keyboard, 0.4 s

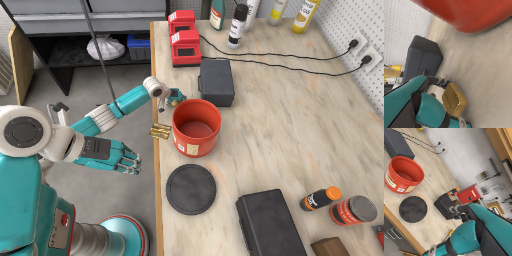R -122 370 151, 0 100 0, 99 0 12, 63, tips 10 -8 81, 14 69 82, 3 70 83, -8 70 80, -19 69 68. L -35 705 557, -3 97 24, -97 3 -22, 60, tips 8 4 82, 15 -66 83, 4 -66 83, -6 -27 44, -14 -26 39. Camera 714, 4 85 52, 100 -4 0

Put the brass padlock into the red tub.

L> a1 x18 thumb 1 -5 -1 index 1 5 0 middle 0 6 0
